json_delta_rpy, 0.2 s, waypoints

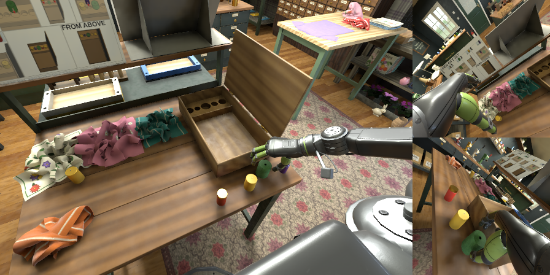R 343 -366 58, 18 19 -96, 63 73 26, 62, tips 15 8 124, 24 85 125, 6 85 125, -10 40 66, -21 39 60. L 553 64 557, 0 0 -100, -100 0 0, 96, tips 15 12 123, 21 -106 124, 4 -106 125, -13 -107 122, -28 -104 102. Base. Head -25 48. Camera 95 -21 607, 60 -29 -74, -42 -91 1

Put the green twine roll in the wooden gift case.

{"right": {"position": {"x": -0.9, "y": -2.0, "z": -11.4}, "rotation": {"roll": 0.5, "pitch": -0.2, "yaw": 0.0}, "thumb": {"thumb_x": 0.1, "thumb_y": -0.2, "thumb_z": 0.0}, "index": {"index_x": -0.2, "index_y": 0.3, "index_z": 0.0}, "middle": {"middle_x": 0.0, "middle_y": 0.1, "middle_z": 0.0}, "ring": {"ring_x": 0.0, "ring_y": 0.0, "ring_z": 0.1}, "little": {"little_x": 0.6, "little_y": -0.6, "little_z": -0.5}}, "left": {"position": {"x": 0.3, "y": 0.4, "z": 0.1}, "rotation": {"roll": 0.1, "pitch": 0.0, "yaw": 0.0}}, "base": {"forward": -0.1, "left": 0.0, "turn_left": 0.0}, "head": {"pan": 0.2, "tilt": 0.0}}
